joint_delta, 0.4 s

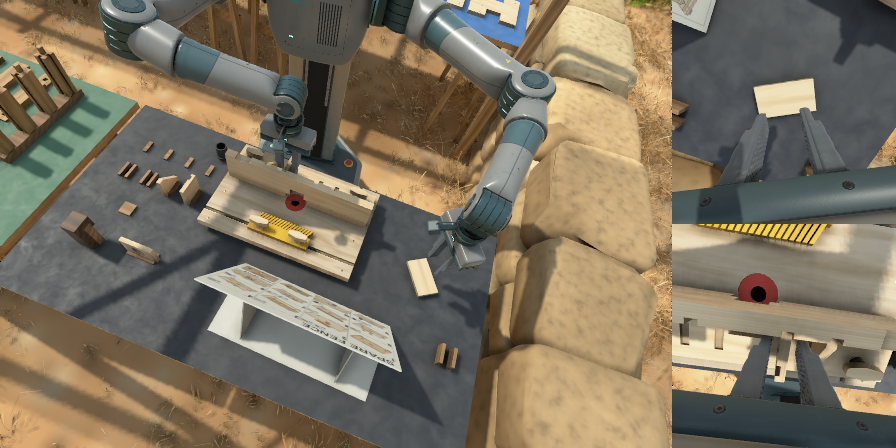R joints 100 14 -101 106 -83 79 -79, 520 22 923, 0 0 -100, -17 -99 0, 30. L joints 99 49 -103 70 -82 86 -47, 705 454 930, -1 0 -100, -93 -38 1, 40. Torso joints 659. Base. Camera 1116 159 1748, -49 3 -87, -18 98 13

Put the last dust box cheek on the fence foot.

R518502515498523515496500 B500500500
